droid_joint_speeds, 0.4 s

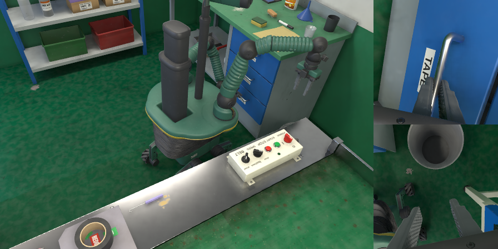R joints 14 6 -35 78 4 96 -49, 321 -462 639, -1 0 -100, 0 -100 0, 49. L joints 23 83 34 113 5 -56 45, 562 92 105, 74 -12 -66, 66 -11 75, 12. Torso joints 257. Base. Camera -889 -992 1567, 45 53 -72, 78 -62 3

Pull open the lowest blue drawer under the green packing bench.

[0.00, 0.01, 0.00, -0.01, 0.00, 0.00, 0.00, 0.56, 0.00, 0.00, 0.00, -0.01, 0.00, 0.01, 0.00, 1.00, 0.000, -0.187, 0.030, 0.000]
